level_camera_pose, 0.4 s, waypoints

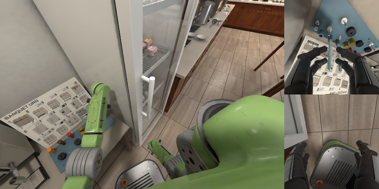R 128 1078 197, 15 99 4, 79 -9 -61, 126, tips 18 -74 147, 18 74 147, -18 74 147, -18 -74 147. L -340 603 352, -51 86 2, -5 -1 -100, 22, tips 18 19 147, 18 -19 147, -18 -19 146, -18 19 146. Base. Head -26 50. Camera 1514, 0 77 64, 100 0 0
R532770299515599504579491439126t500500500i500500500m500500500r500500500 L415651338449586502495499400022t500500500i500500500m500500500r500500500 B500500500 E500500

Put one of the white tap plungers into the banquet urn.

L412662341450587501498500400022m500499500r500499500
